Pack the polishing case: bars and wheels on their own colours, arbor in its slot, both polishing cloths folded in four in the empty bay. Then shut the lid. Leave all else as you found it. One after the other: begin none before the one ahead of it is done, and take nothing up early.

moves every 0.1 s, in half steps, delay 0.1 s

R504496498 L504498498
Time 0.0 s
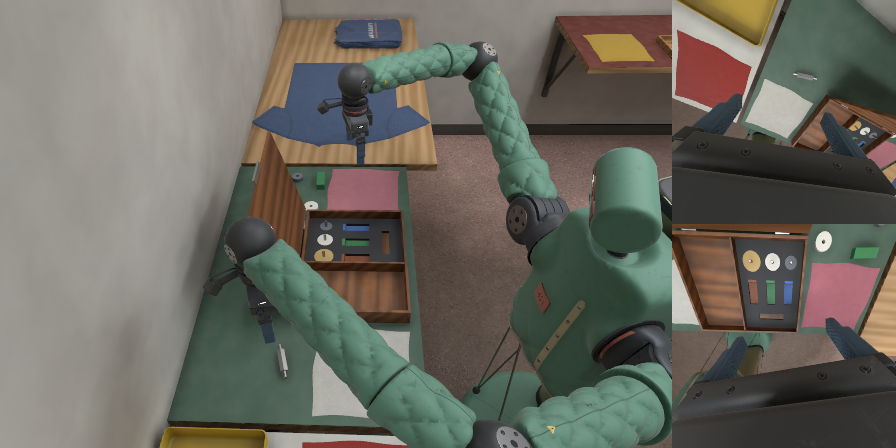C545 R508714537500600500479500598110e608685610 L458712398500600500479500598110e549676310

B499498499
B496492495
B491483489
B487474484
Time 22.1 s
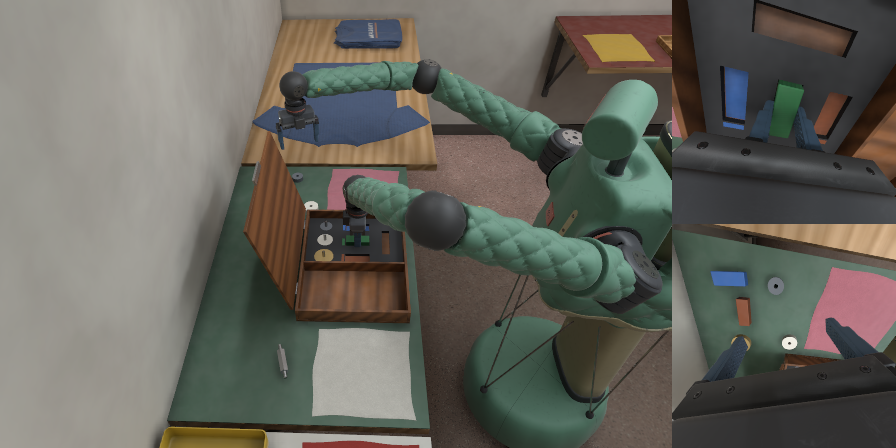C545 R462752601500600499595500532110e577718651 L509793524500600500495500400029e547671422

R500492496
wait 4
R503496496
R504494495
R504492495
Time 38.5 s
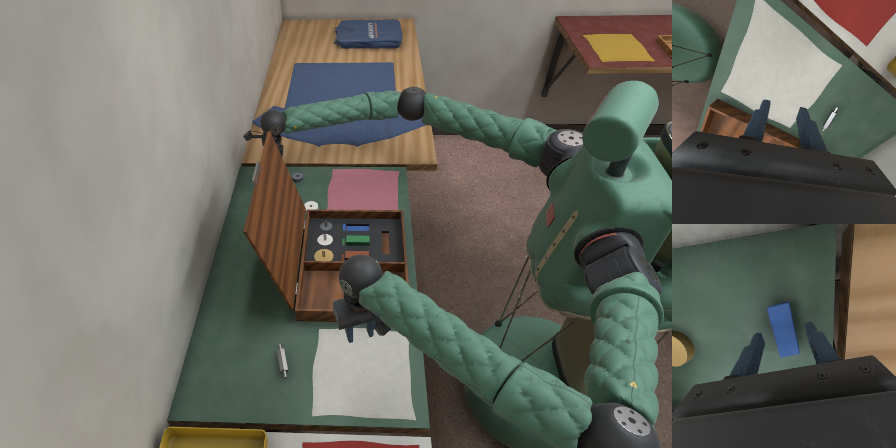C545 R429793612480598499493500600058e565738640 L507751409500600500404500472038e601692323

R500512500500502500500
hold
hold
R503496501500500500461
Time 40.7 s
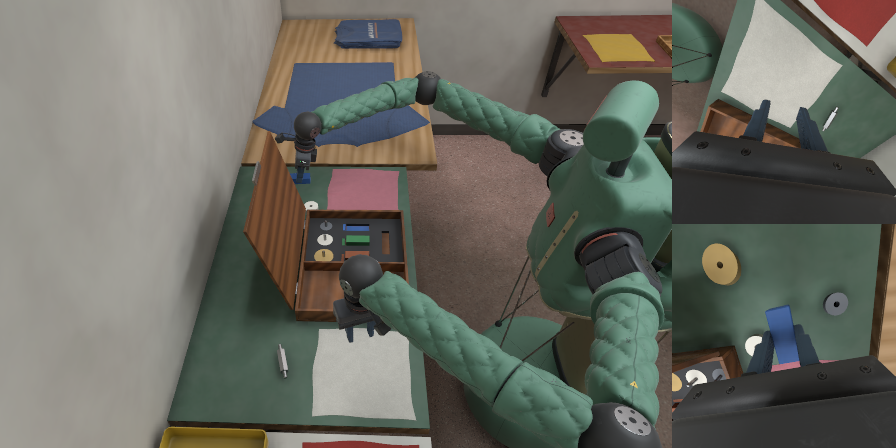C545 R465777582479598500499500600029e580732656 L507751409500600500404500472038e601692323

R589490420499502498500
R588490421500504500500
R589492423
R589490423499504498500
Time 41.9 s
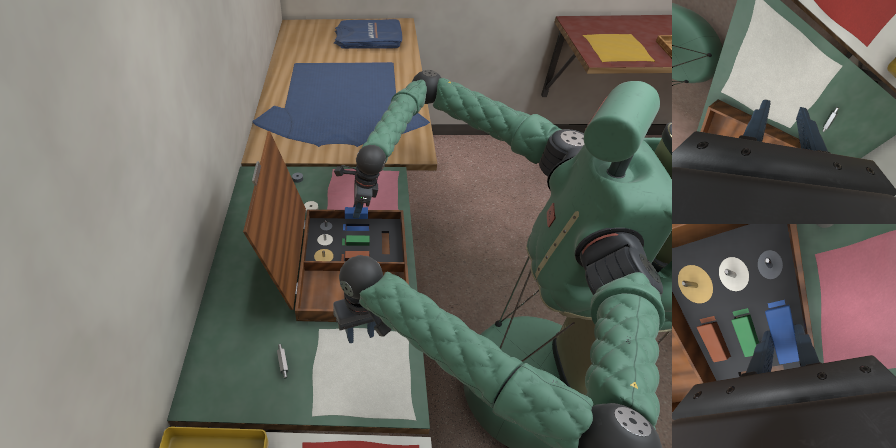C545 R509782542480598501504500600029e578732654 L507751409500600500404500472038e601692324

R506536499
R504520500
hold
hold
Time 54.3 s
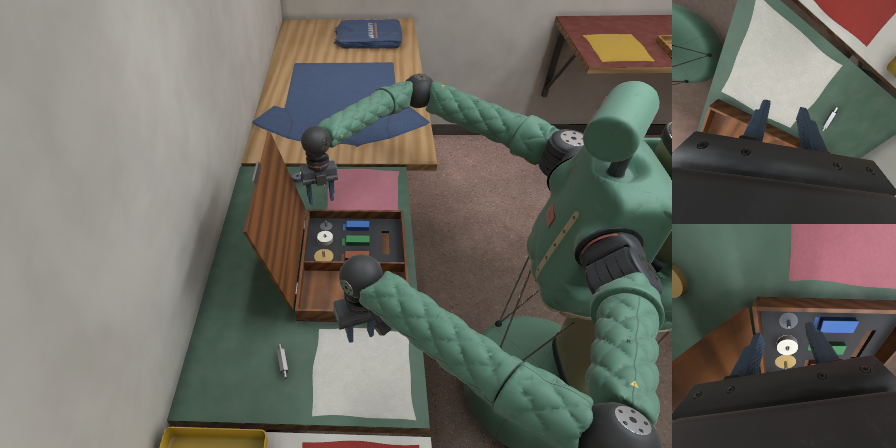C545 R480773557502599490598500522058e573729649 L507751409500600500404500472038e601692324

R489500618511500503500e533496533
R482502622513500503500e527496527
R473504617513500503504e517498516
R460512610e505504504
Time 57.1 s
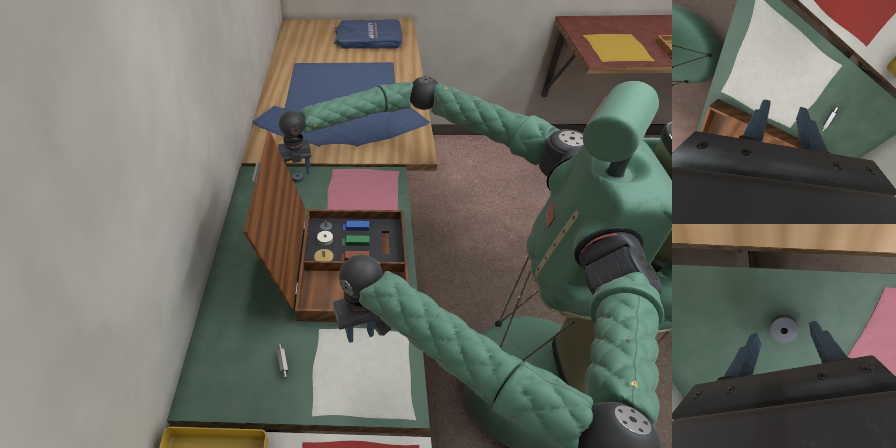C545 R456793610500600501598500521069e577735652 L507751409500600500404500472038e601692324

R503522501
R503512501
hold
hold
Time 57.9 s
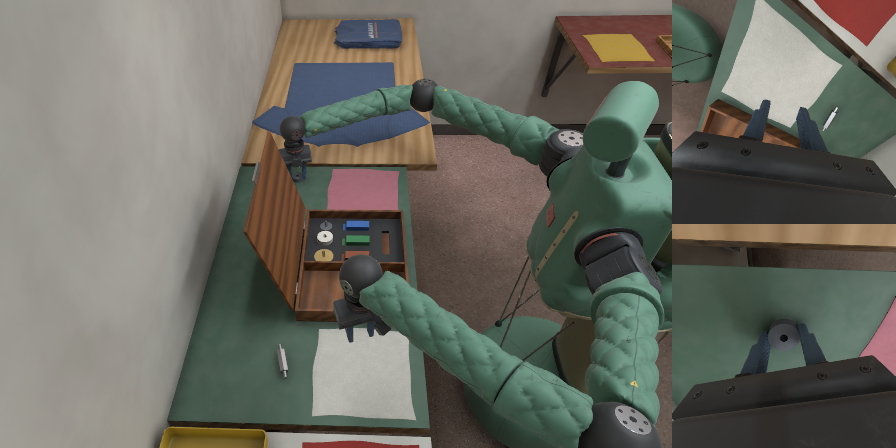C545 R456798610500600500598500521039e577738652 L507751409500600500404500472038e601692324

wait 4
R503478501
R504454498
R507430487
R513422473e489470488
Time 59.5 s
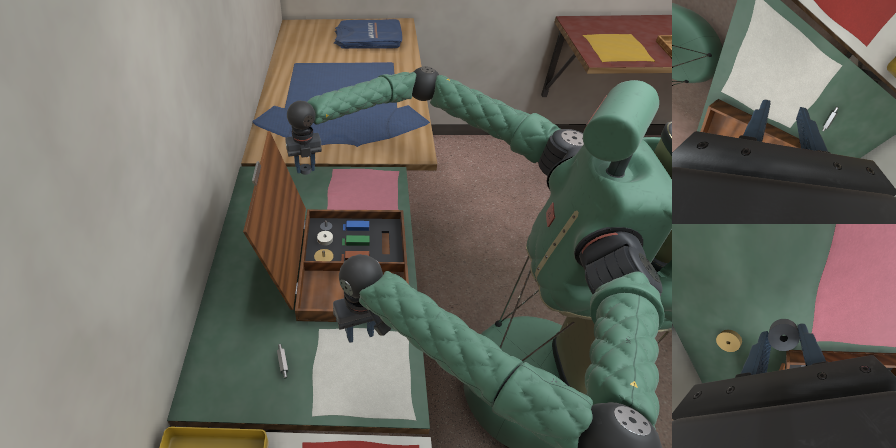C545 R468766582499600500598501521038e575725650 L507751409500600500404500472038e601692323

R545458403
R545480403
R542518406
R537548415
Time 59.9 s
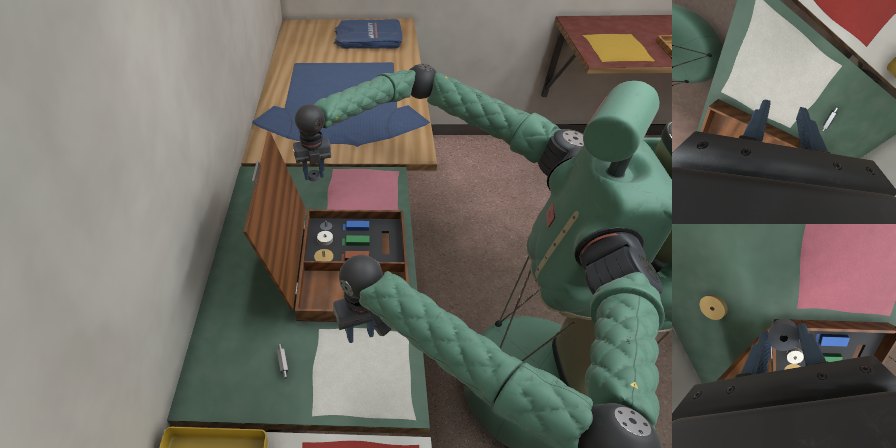C545 R476759562500600500598500521038e571720645 L507751409500600500404500472038e601692323

R533572429
R528576441
R520572460
R514566475e486530485
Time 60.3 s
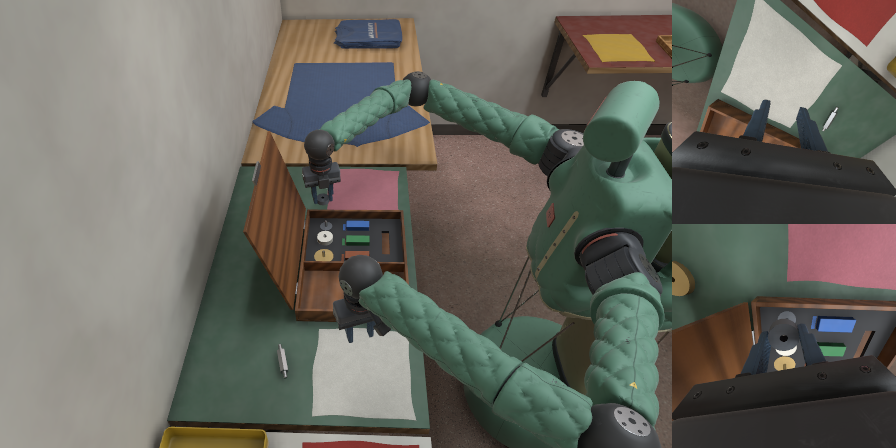C545 R483772547500600500598500521038e567725641 L507751409500600500404500472038e601692324

R506550490
R503536496
R503518501
hold
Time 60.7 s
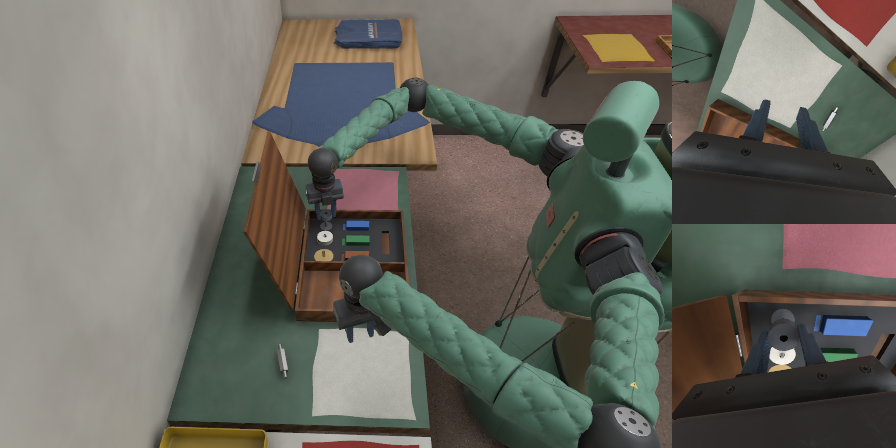C545 R484783543500600500598500521038e566730640 L507751409500600500404500472038e601692324

hold
hold
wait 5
R502498504
hold
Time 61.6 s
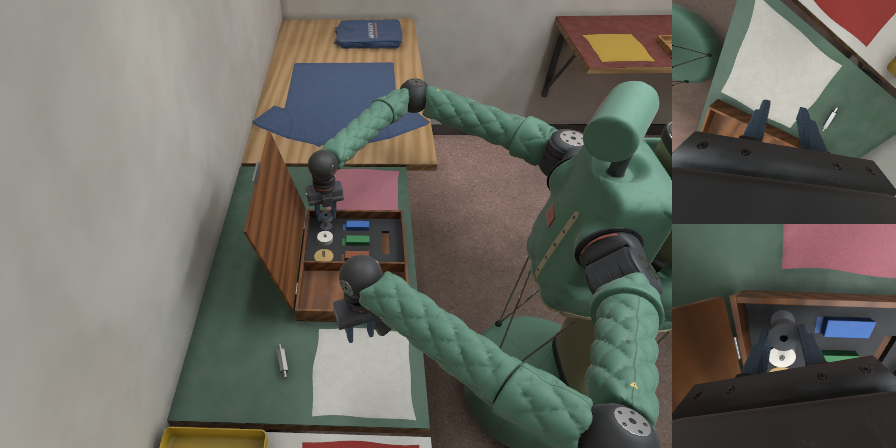C545 R484784543500600500598500521038e566730640 L507751409500600500404500472038e601692324

hold
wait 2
R502498499
hold
R500502500
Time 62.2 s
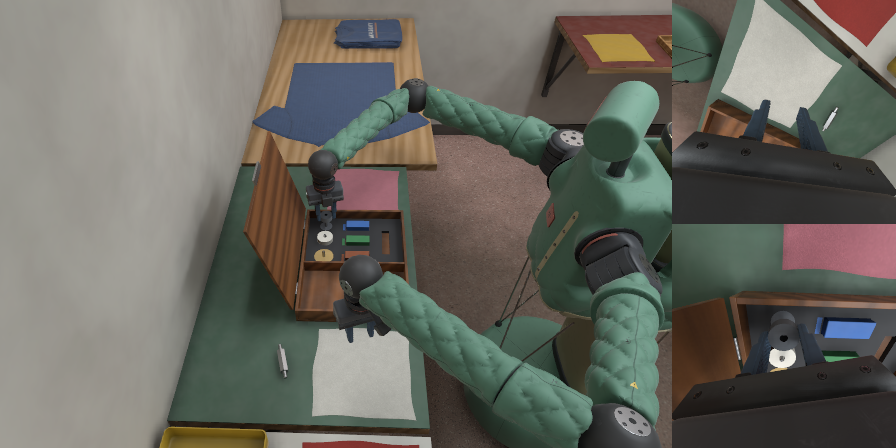C545 R484785543500600500598500521038e566731640 L507751409500600500404500472038e601692324

R501506502
R501510502
R503508501
R503508501
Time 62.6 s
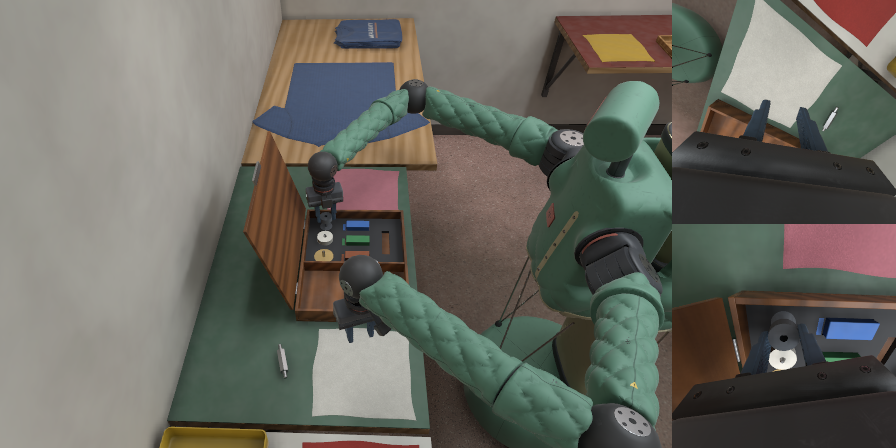C545 R484786543500600500598500521038e565732640 L507751409500600500404500472038e601692324

R503508501
R501508502
R501508502
R504508503
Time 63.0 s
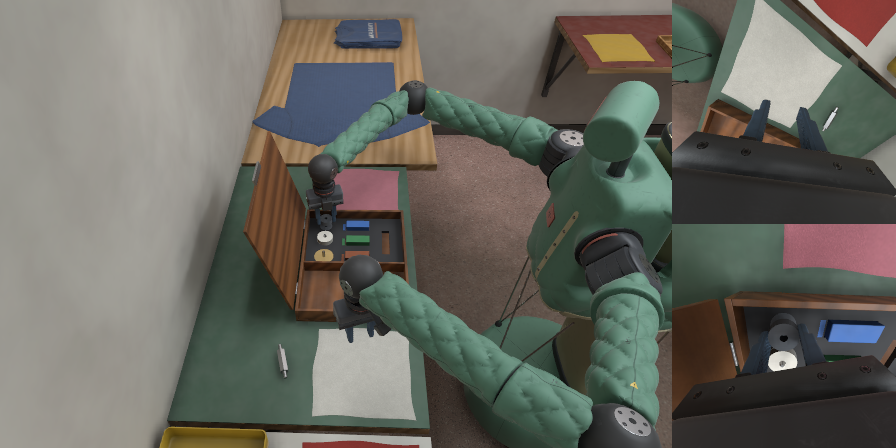C545 R484788543500600500598500521038e565732640 L507751409500600500404500472038e601692324

R504508503
R503508501
R501508502
R501508502
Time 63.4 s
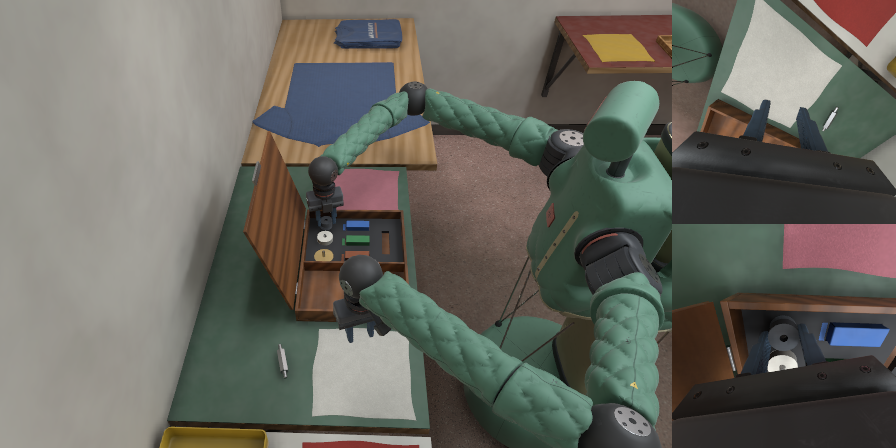C545 R484791543500600500598500521038e565733640 L507751409500600500404500472038e601692324

R503508501
R503508501
R503506501
hold
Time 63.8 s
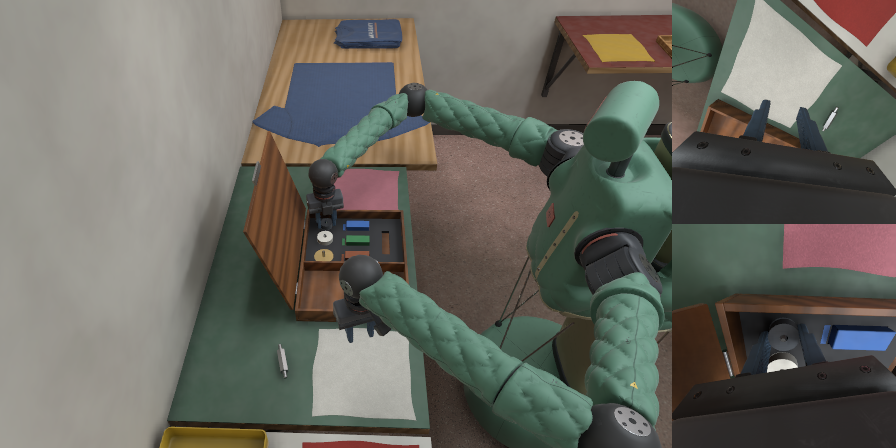C545 R484793543500600500598500521038e565735640 L507751409500600500404500472038e601692324

R501500502
hold
hold
R501498502500500500510
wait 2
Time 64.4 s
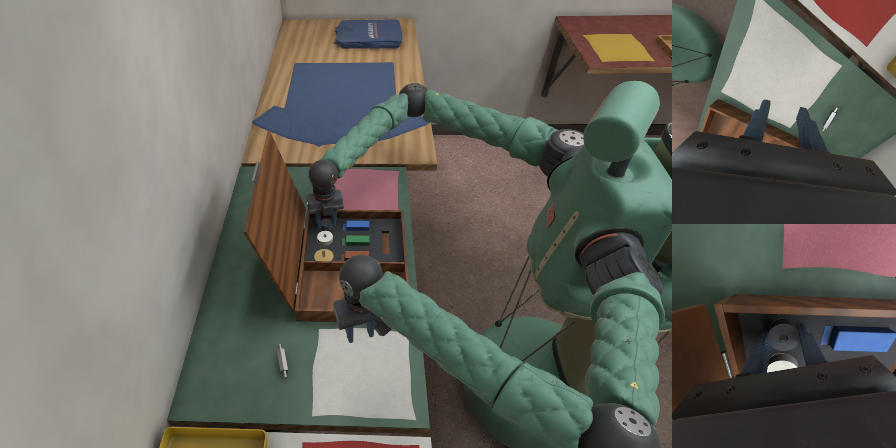C545 R484793543500600500598500521038e565735640 L507751409500600500404500472038e601692324

R503492501
R503474501
R504452503
R500430509
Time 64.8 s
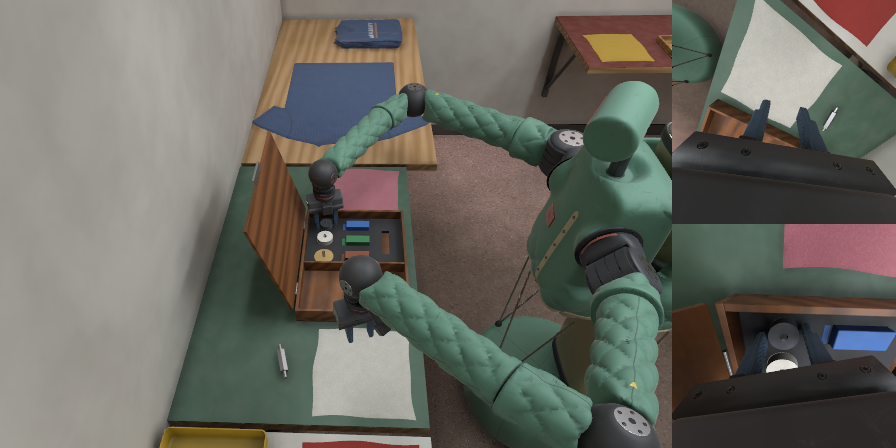C545 R484792543500600500598500521048e565734640 L507751409500600500404500472038e601692324

R498416519500502500500
R497424538496514500500
R493440560491530500500e522480525
R488466587488546499500
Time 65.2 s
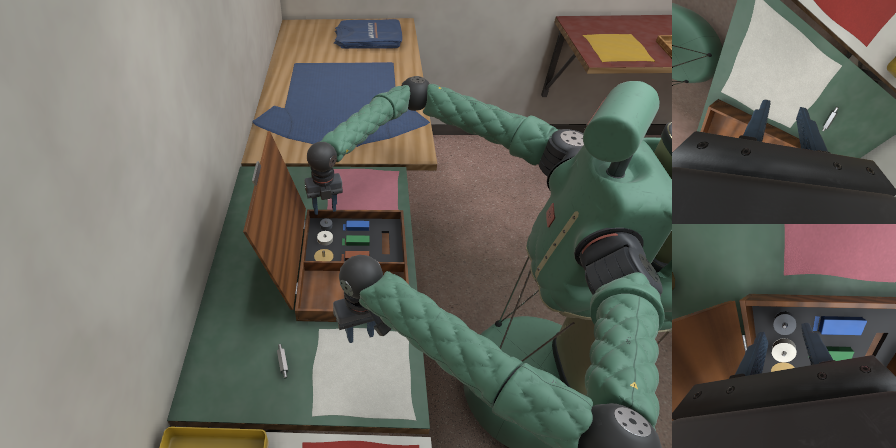C545 R483776548500600498599500515048e569727644 L507751409500600500404500472038e601692324

R483482603487556500500
R481498607485558501500
R473500601484560504500
R461502585485560506500
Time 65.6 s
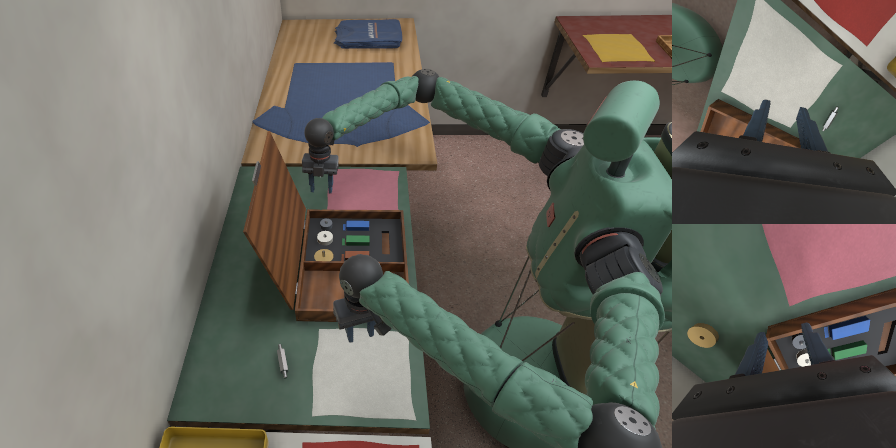C545 R480773565498599490598500481048e577728653 L507751409500600500404500472038e601692324

R447506563488556506514
R423510533493536504500
R402512510496514502521e439504442
R390514478
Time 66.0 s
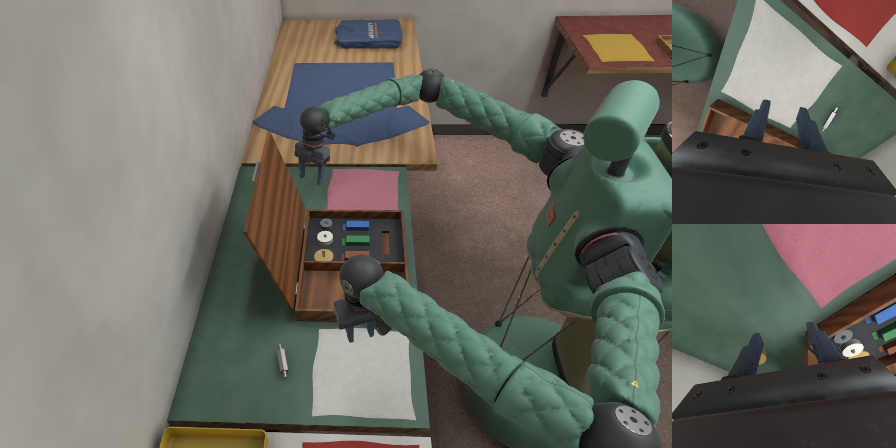C545 R466775579490598483584500446072e578731653 L507751409500600500404500471038e601692323

R391514459501498502510
R397510448
R402512449501500502505
R415522454
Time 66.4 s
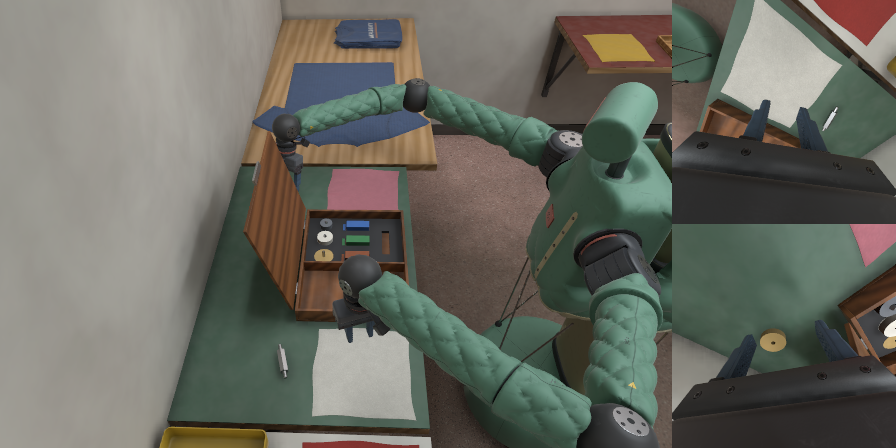C545 R444778572490598483584499446088e562732635 L506751409500600500404500472038e601692324

R438536462
R462540474
R484534486
R497518495
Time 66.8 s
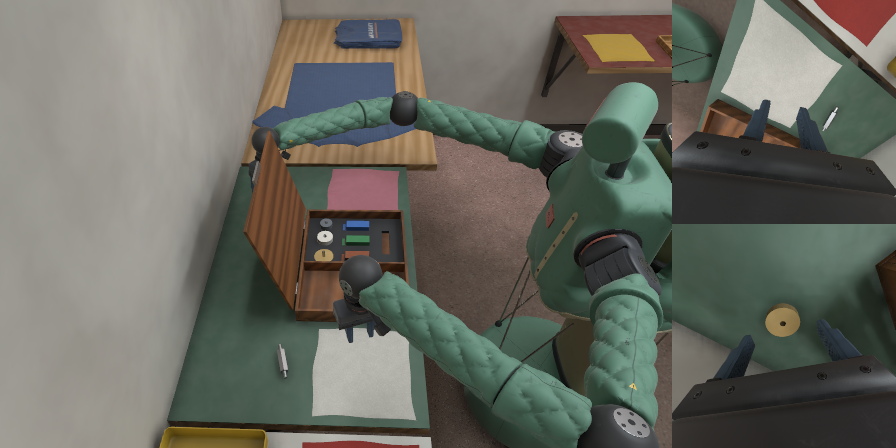C545 R432785566490598483584499446088e555735625 L506751409500600500404500472038e601692324

hold
hold
hold
hold
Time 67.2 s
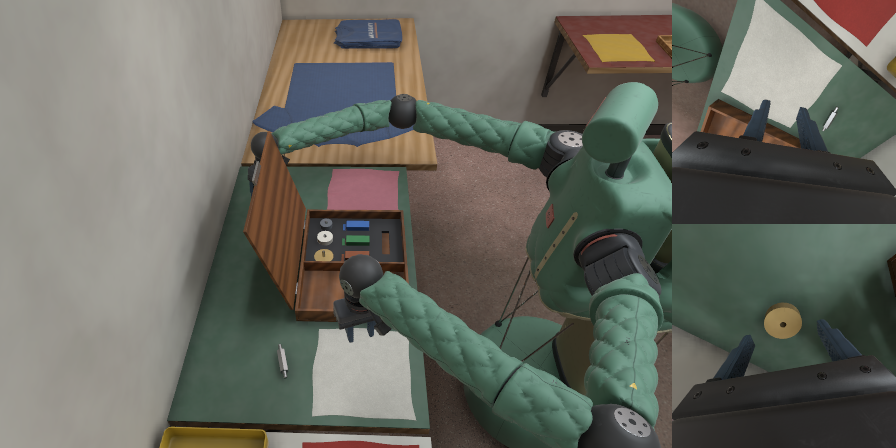C545 R432787565489598483584500446088e555736624 L507751409500600500404500472038e601692323

hold
R500512500
R497528499
R497536499
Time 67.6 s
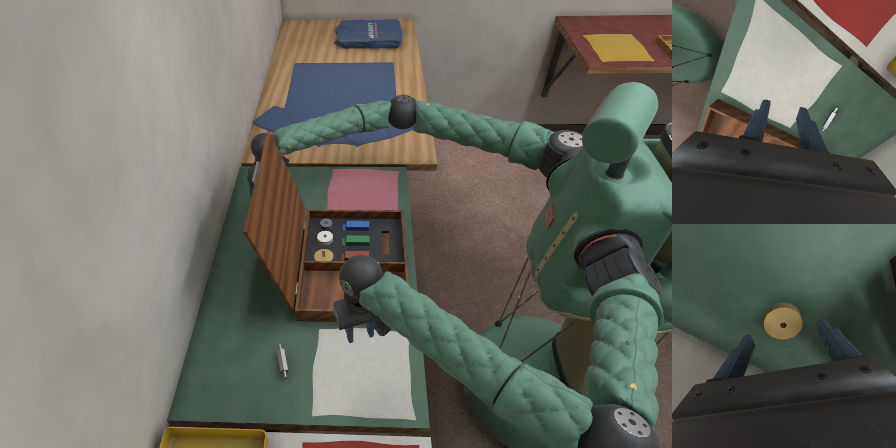C545 R431790564489598483584500446088e554737624 L507751409500600500404500472038e601692324

R499532498
R500526496
R500522496
R501512497
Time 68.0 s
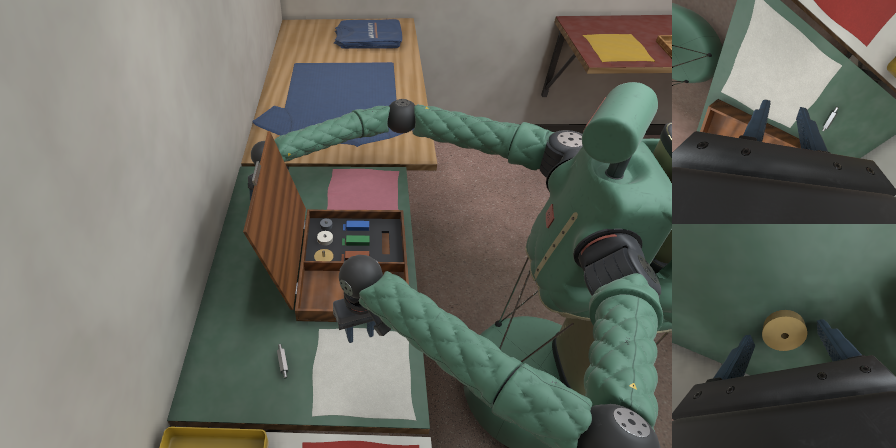C545 R430796564489598483584500446088e554740623 L507751409500600500404500472038e601692324

hold
hold
R501498502501500502461
hold
R503496501500500500500
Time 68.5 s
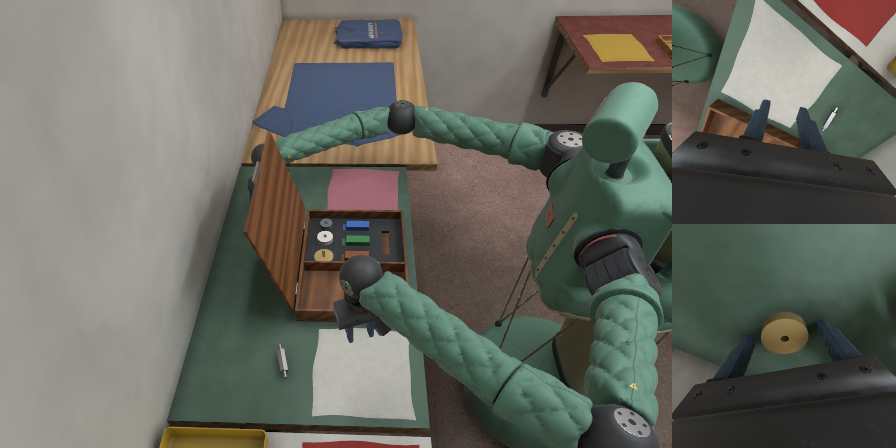C545 R430798564489598484584501446076e554741623 L507751409500600500404500472038e601692324

hold
hold
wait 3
R505478506
R510456511
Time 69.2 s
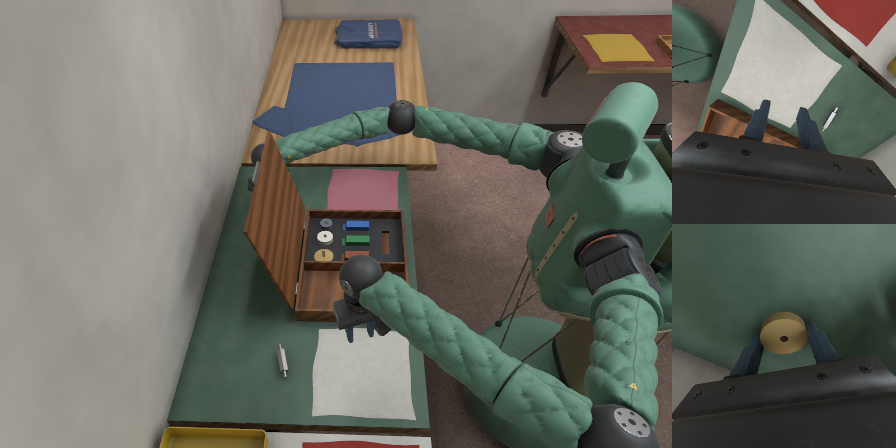C545 R430797564489598483584500446058e554741623 L507751409500600500404500472038e601692324

R523434519
R539428527
R560432539
R581448544
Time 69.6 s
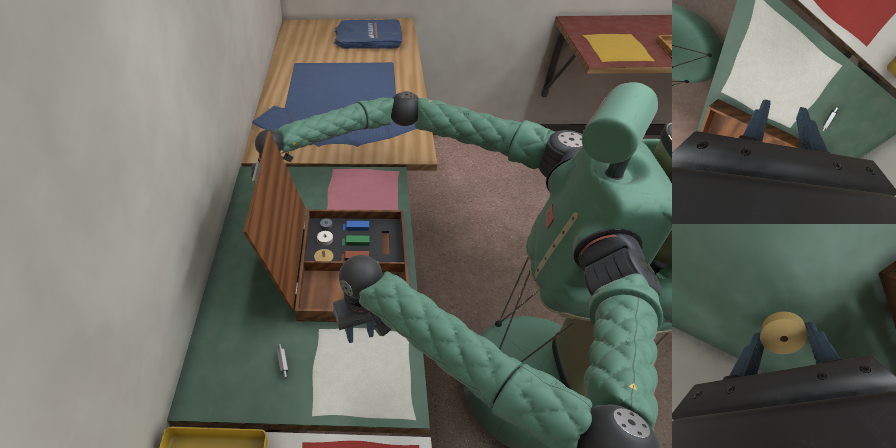C545 R438783569489598484584501446058e559735632 L507751409500600500404500472038e601692324

R595462550
R604472550
R607478542e564498573
R612478530e563492566
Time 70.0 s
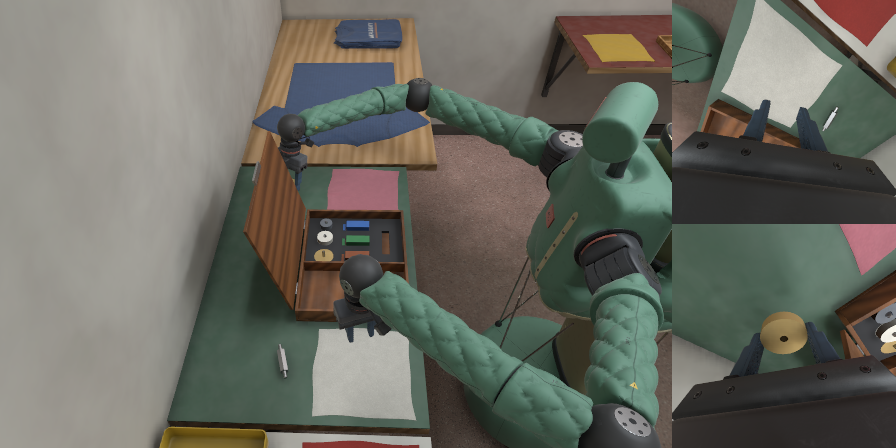C545 R458777578488598484584501446058e574733650 L507751409500600500404500472038e601693323

R605480493
R593484457
R566490419
R542496398
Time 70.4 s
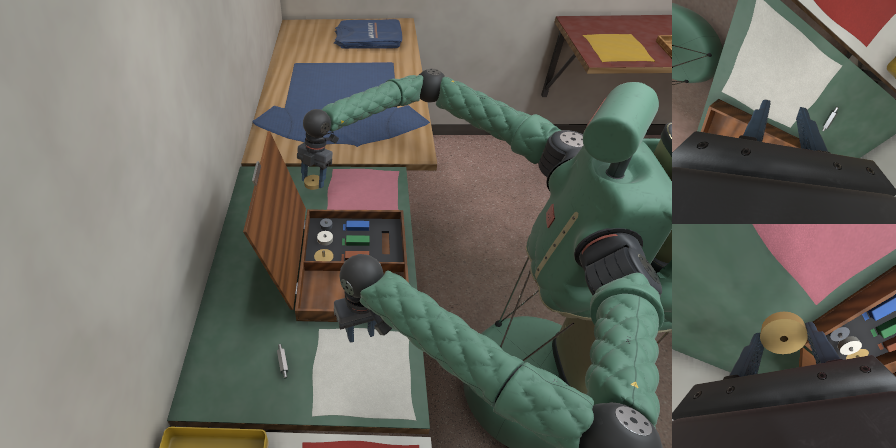C545 R476774571488598484584501446058e582731657 L507751409500600500404500471038e601693324

R521500383
R514500383e440498441
R512500384e441496438
R512498384
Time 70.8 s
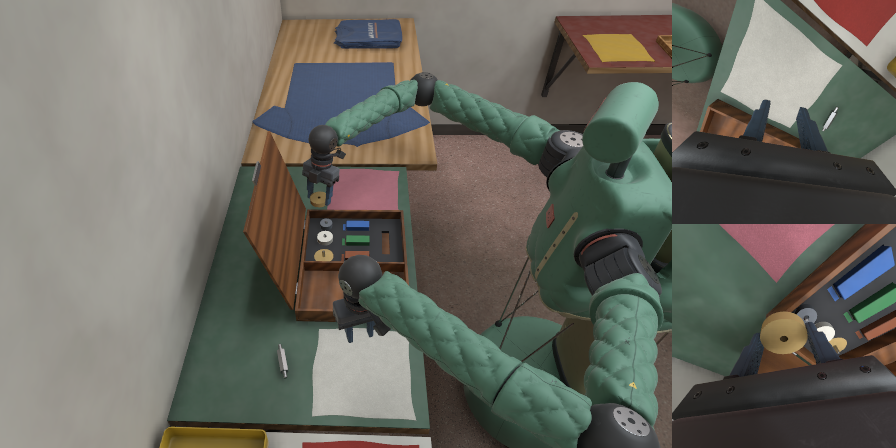C545 R479775551489598484584500446058e575731651 L506751409500600500404500472038e601693324

R512500384
R509500387
R511502391
R510504393e449500427
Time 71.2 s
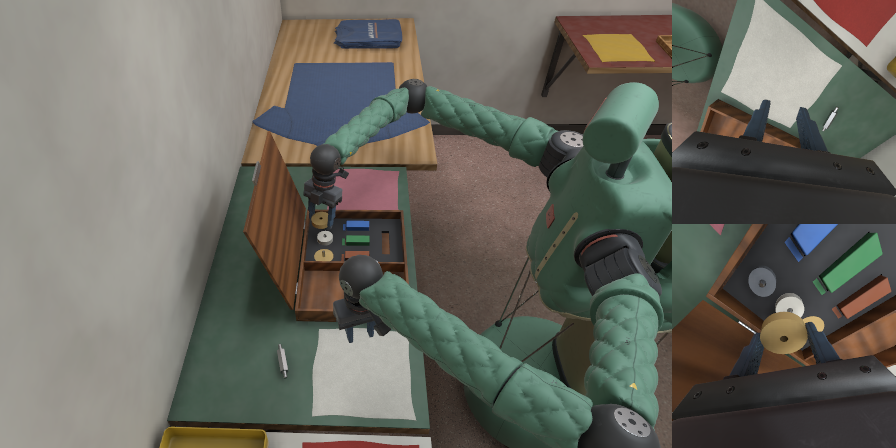C545 R481775523489598484584500446058e561730634 L507751409500600500404500472038e601693324

R509516417
R506530443
R505540470
R503534489
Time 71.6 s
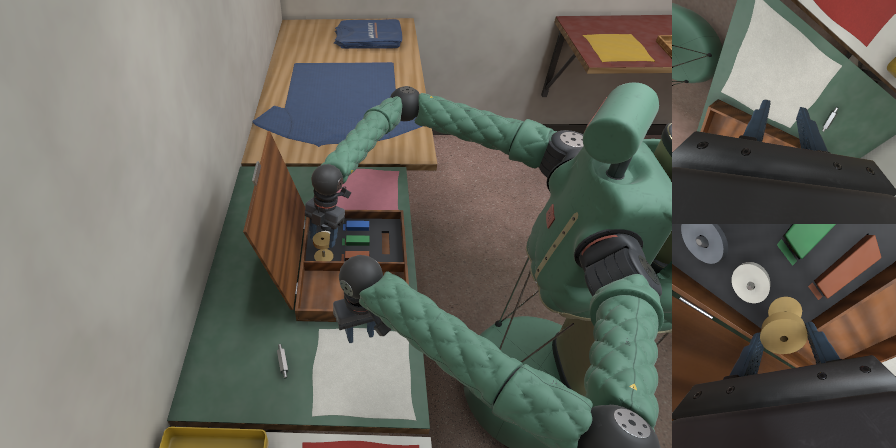C545 R482780510489598484584500446058e556730627 L507751409500600500404500472038e601692324

R502520499
hold
hold
hold
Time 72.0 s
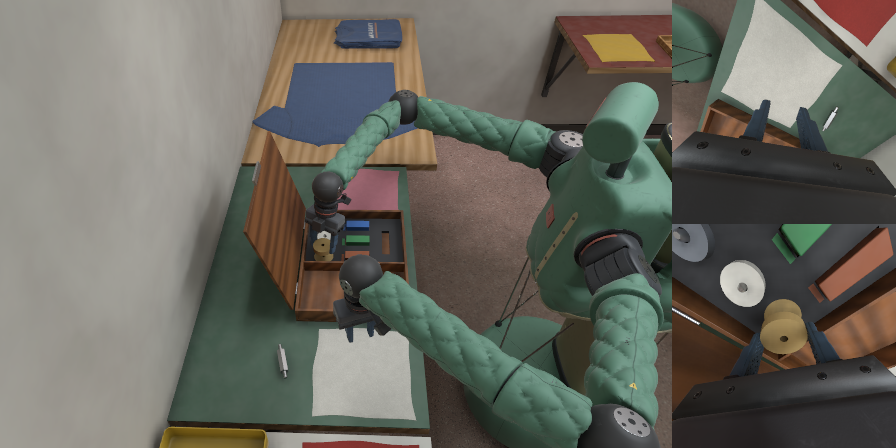C545 R482784509489598483584500446058e555733626 L507751409500600500404500472038e601692324

hold
hold
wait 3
R503500501
R503506501
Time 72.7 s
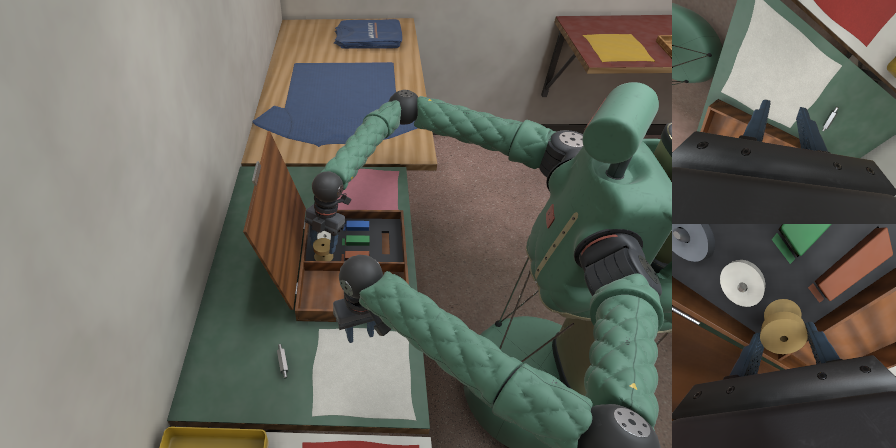C545 R482784509489598483584500446058e556733626 L507751409500600500404500472038e601692324

R503510501
R501510502
R501508502
R501508502
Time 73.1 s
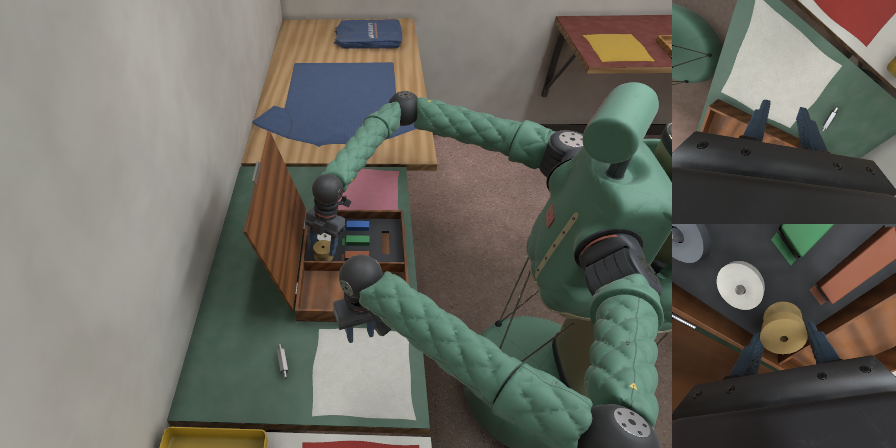C545 R482787509489598483584500446058e555734626 L507751409500600500404500472038e601692324

R503508501
R504510503
R504510503
R501508502
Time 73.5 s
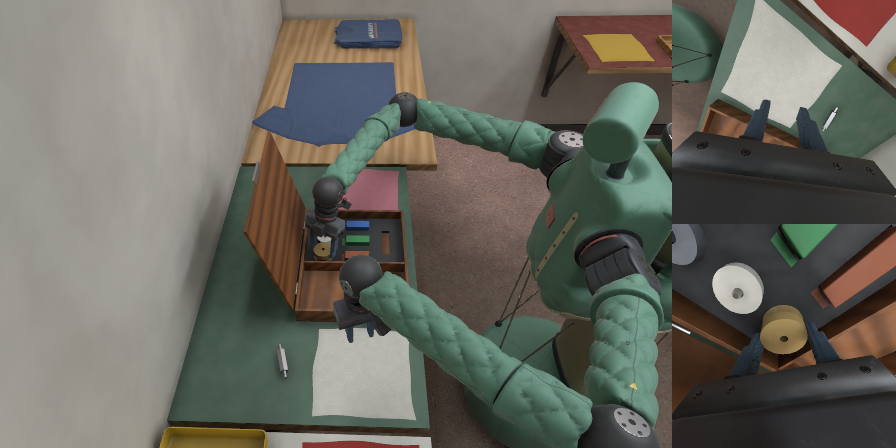C545 R482789509489598483584500446058e555735626 L507751409500600500404500472038e601692324

R501508502
R501508502
R503510501
R503510501
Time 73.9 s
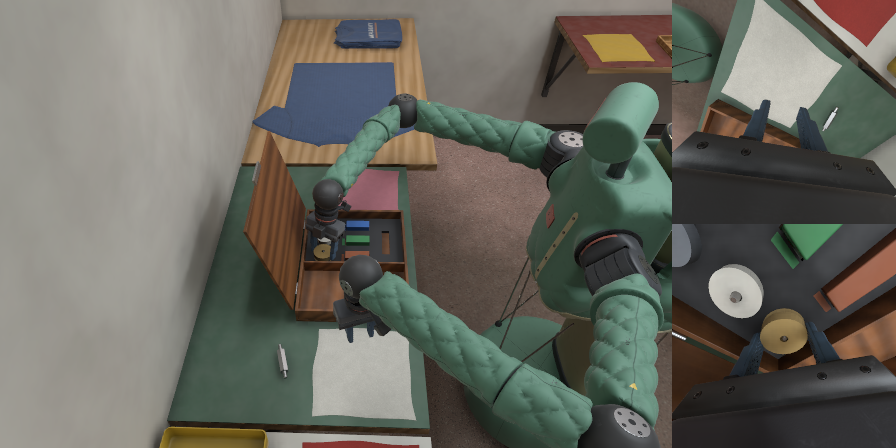C545 R482792509489598483584500446058e555736626 L507751409500600500404500472038e601692324

R503508501
hold
hold
R502498504500500500510 L487510505500502500500
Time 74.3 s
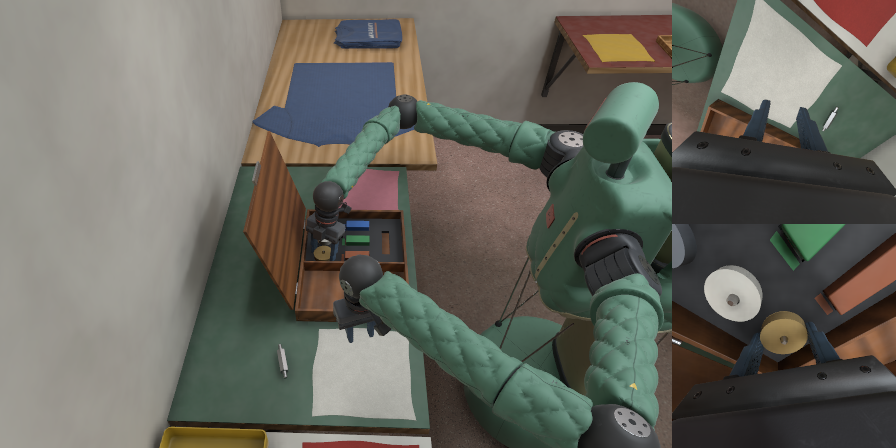C545 R482793509489598484584500446058e555737626 L507751409500600500404500472038e601692324

R502496504 L467524510
L445542515
R503492501 L429554519498502501500e429502546
R503476501 L417564522e418504556
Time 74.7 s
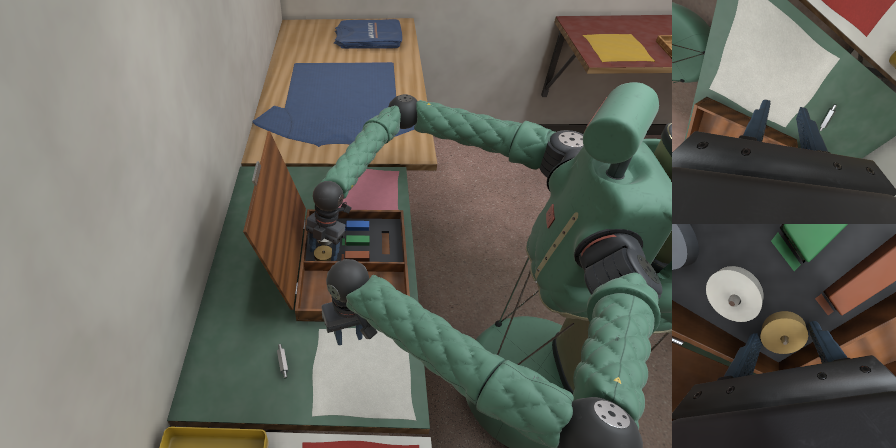C545 R482793510489598484584500446068e555737626 L498758411500600500404500473038e596693327

R504454503 L411564523500504500503e413510563
R505430509 L406558523e410518566
R508416516 L402552523500502500506e409520572
R517416538502498499500 L397544526499502503500e408520579
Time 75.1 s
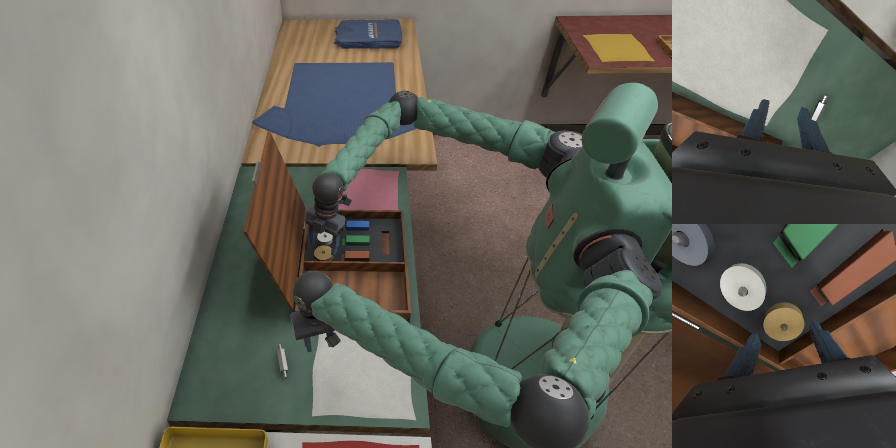C545 R482781511489598484584501446068e556731627 L477772416501600500403501475047e577695341

R527434565503496496500 L397540526499502503503
R536458592504494495500 L413542522499502503500
R541478602504494495500e545496562 L435546518
R546488607507494496500e553498567 L464544509
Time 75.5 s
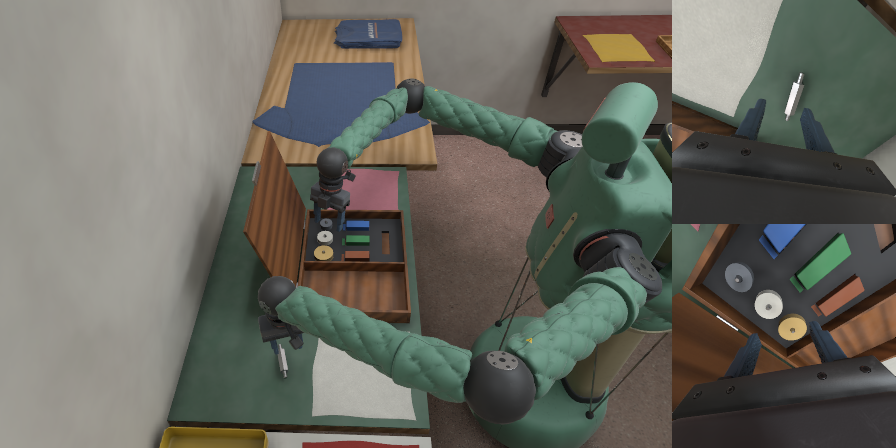C545 R489772527492599486586500449068e565727639 L458782420501600500403501476050e563699353

R544486608507494496500e557496567 L486534503
R544484608507492496500 L500518500
R543480606504492495500 L502504499
R542472609507492496500 L501496502500502500500
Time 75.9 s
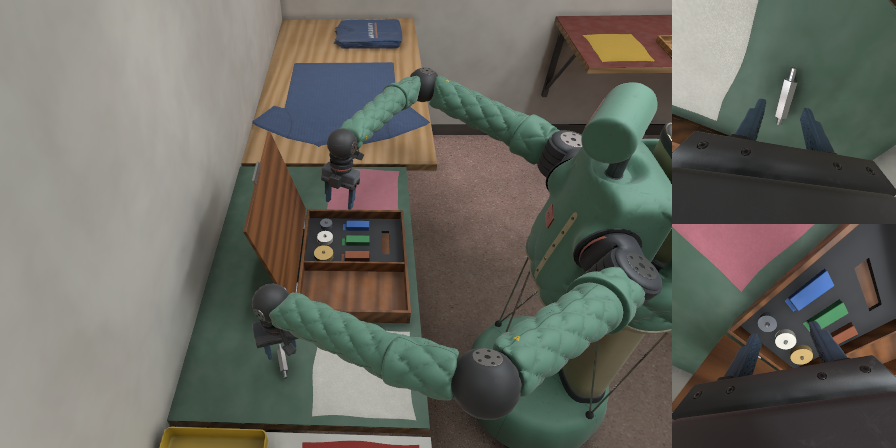C545 R497770547494599490588500453068e575726650 L456788421500600500403500476050e562702354

R541468605507494496500 L501496502
R541462602507494496500 L503498501500500500500
R541458601507494496500e559490544
R540454599507494496500e556488539
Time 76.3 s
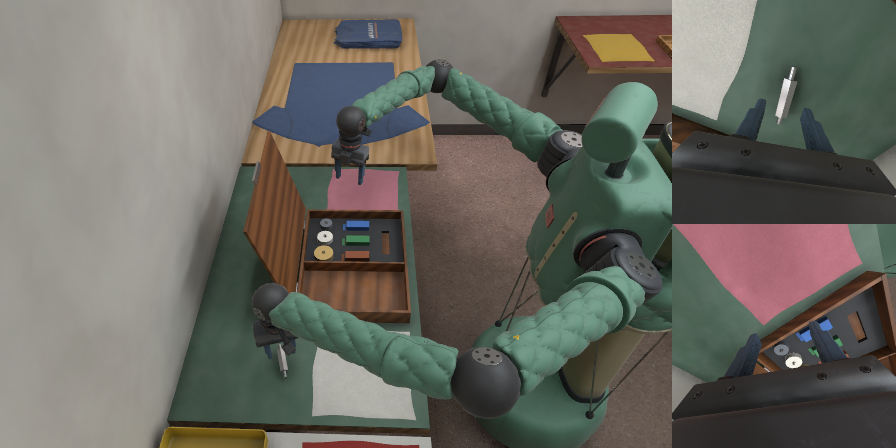C545 R505763568497600494590500457068e590725663 L456787421500600500403500476050e561702354

R540450599507494496500e558488538
R538456591507492496500
R532460580505494497500
R525472557504496498500
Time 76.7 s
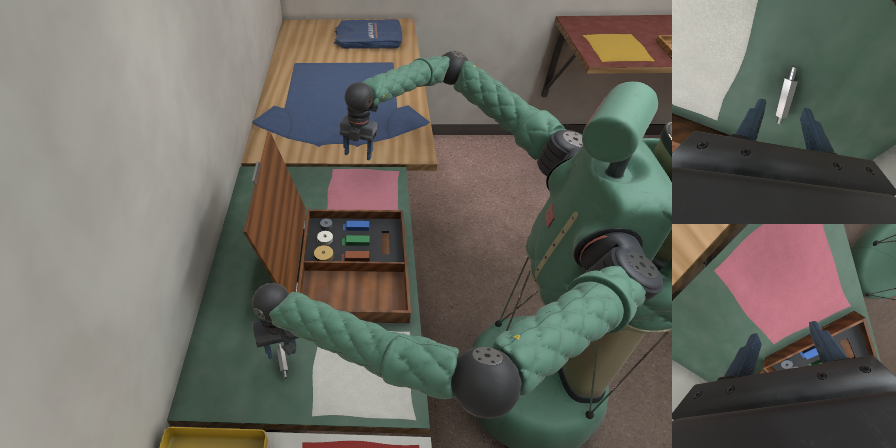C545 R513754590499600498593500462068e606722673 L456787421500600500403500476050e561702354

R517478536504498498500
R509486518
hold
hold
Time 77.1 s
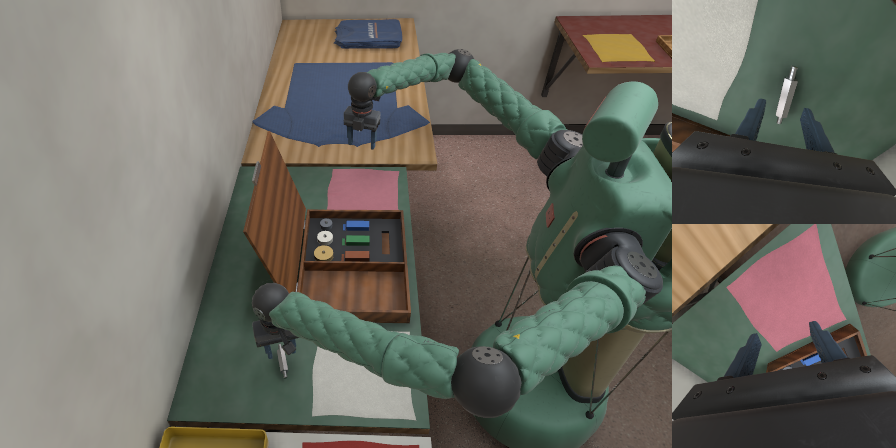C545 R515751595500600500593500463068e610722675 L456787421500600500403500476050e561702355

hold
hold
hold
R502496495 L502496495
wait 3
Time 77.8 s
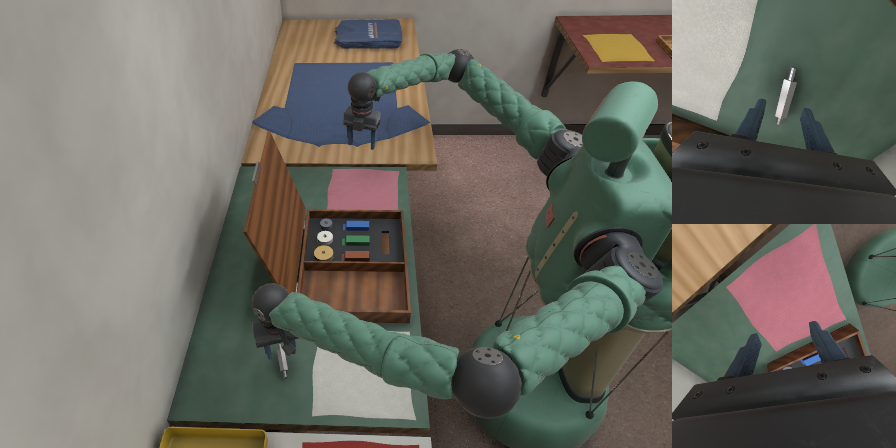C545 R515751594500600500593500463068e609722675 L456787420500600500403500476050e561702354

L501512497
L499528494500502500500
L501536493
L500534496
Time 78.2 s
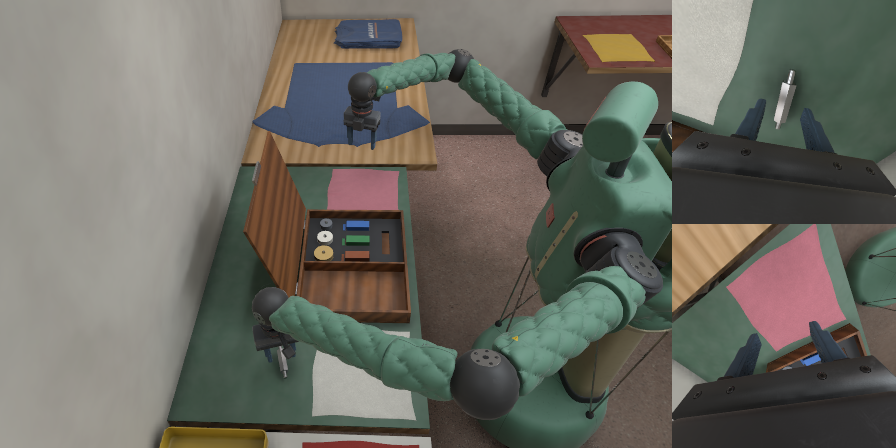C545 R515751595500600500593500463068e609722675 L456792420500600500403500477050e560705354

L501528497
L502524499
L504512498e489510513
hold
